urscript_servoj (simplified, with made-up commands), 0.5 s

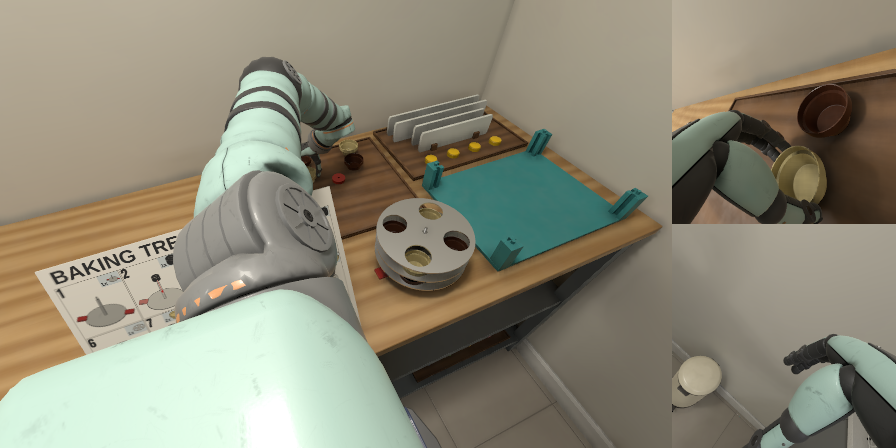R joints 5 90 26 92 -121 99 153, 402 -541 383, 0 0 -100, 100 0 0, 81, tips 13 -10 103, 18 89 104, 3 90 105. L joints 41 87 -93 57 -111 77 -73, 212 753 39, 0 0 -100, 80 -60 0, 53, tips 13 -4 104, 18 -71 105, 3 -70 105. Torso joints 363. Base. Head 67 48. Camera 35 73 612, 24 61 -75, 92 -39 -2
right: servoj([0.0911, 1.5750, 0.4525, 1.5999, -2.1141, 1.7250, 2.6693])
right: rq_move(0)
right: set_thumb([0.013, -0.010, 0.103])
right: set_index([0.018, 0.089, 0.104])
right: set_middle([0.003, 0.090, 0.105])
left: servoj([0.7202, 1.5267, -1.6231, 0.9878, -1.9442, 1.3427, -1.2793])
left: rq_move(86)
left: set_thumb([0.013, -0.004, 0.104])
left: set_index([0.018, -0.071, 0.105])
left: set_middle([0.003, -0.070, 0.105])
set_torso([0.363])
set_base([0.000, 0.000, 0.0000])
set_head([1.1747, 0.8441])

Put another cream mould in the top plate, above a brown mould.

right: servoj([0.0900, 1.5745, 0.4538, 1.5994, -2.1142, 1.7252, 2.6683])
left: servoj([0.7631, 1.5929, -1.6270, 1.0748, -1.9801, 1.3879, -1.2731])
left: rq_move(138)
left: set_thumb([0.014, -0.014, 0.104])
left: set_index([0.018, -0.064, 0.105])
left: set_middle([0.003, -0.069, 0.105])
